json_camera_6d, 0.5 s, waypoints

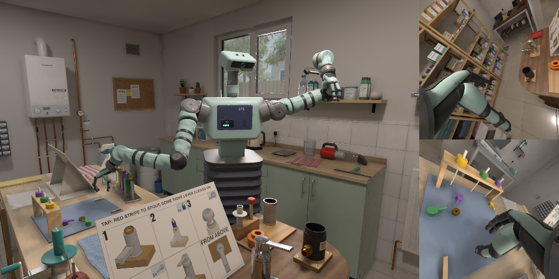R -527 246 1221, 2 99 17, -100 2 2, 39, tips 12 14 104, 17 65 105, 3 65 106. L 519 -177 1076, 0 99 17, -9 -17 98, 81, tips 13 10 103, 18 -89 104, 3 -90 105. Base. Camera 571, -1 -99 -17
{"right": {"position": [-0.527, 0.246, 1.221], "rotation": [-0.014, 0.168, -0.986, -1.000, 0.016, 0.017], "gripper": 0.039, "thumb": [0.012, 0.014, 0.104], "index": [0.017, 0.065, 0.105], "middle": [0.003, 0.065, 0.106]}, "left": {"position": [0.519, -0.177, 1.076], "rotation": [-0.996, 0.018, -0.085, -0.087, -0.167, 0.982], "gripper": 0.081, "thumb": [0.013, 0.010, 0.103], "index": [0.018, -0.089, 0.104], "middle": [0.003, -0.090, 0.105]}, "base": [0.000, 0.000, 0.000]}

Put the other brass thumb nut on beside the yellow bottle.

{"right": {"position": [-0.594, 0.330, 1.141], "rotation": [-0.269, 0.166, -0.949, -0.963, -0.043, 0.266], "gripper": 0.039, "thumb": [0.012, 0.014, 0.104], "index": [0.018, 0.065, 0.106], "middle": [0.003, 0.065, 0.106]}, "left": {"position": [0.518, -0.177, 1.076], "rotation": [-0.996, 0.019, -0.085, -0.087, -0.168, 0.982], "gripper": 0.081, "thumb": [0.013, 0.010, 0.103], "index": [0.018, -0.089, 0.104], "middle": [0.003, -0.090, 0.105]}, "base": [0.000, 0.000, 0.000]}
